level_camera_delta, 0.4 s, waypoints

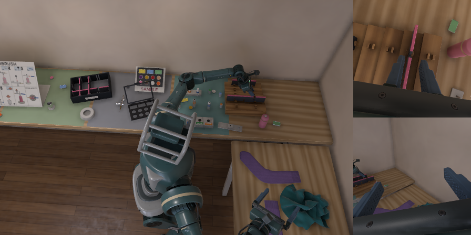R 372 1080 377, 68 7 73, 72 -24 -65, 110. L 454 1443 1189, 53 85 -4, -8 0 -100, 27. Base. Camera 2424, -1 82 57, 100 1 0

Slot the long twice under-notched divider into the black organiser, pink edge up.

R500500500 L498552502500500500490
